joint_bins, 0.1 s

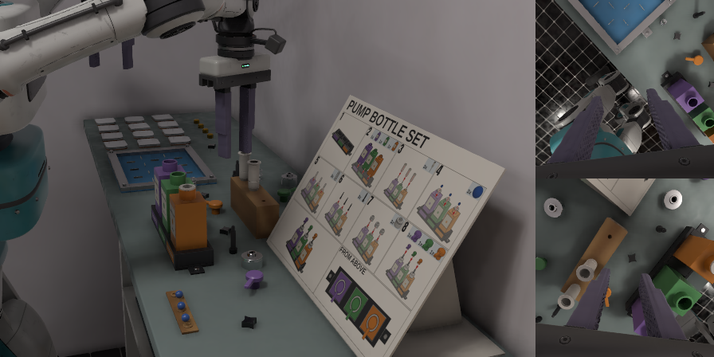R joints 112 0 -105 72 -64 84 -57, 466 47 162, -1 -1 -100, -82 -57 1, 40. L joints 134 63 -86 130 -45 108 -40, 250 237 290, 0 0 -100, 91 -42 0, 59. Torso joints 328. Base. Camera 307 -1092 509, 18 93 -33, 98 -18 2

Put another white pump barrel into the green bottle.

122 115 127 103 127 132 118 80 128 128 128 128 128 128 128 118 128 128 128 128
